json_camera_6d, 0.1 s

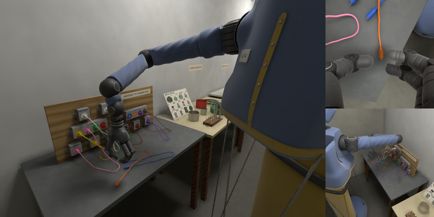R -215 255 799, 0 97 25, 90 11 -43, 22, tips 0 -23 158, 15 22 160, -15 22 160. Base. Camera 610, 0 -95 -31
{"arm": {"position": [-0.215, 0.255, 0.799], "rotation": [0.445, -0.222, 0.867, 0.895, 0.113, -0.431], "gripper": 0.022, "thumb": [0.000, -0.023, 0.158], "index": [0.015, 0.022, 0.160], "middle": [-0.015, 0.022, 0.160]}, "base": [0.000, 0.000, 0.000]}

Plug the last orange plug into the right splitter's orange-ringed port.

{"arm": {"position": [-0.219, 0.304, 0.798], "rotation": [0.345, -0.232, 0.910, 0.939, 0.097, -0.331], "gripper": 0.022, "thumb": [0.000, -0.023, 0.159], "index": [0.015, 0.022, 0.160], "middle": [-0.015, 0.022, 0.160]}, "base": [0.000, 0.000, 0.000]}
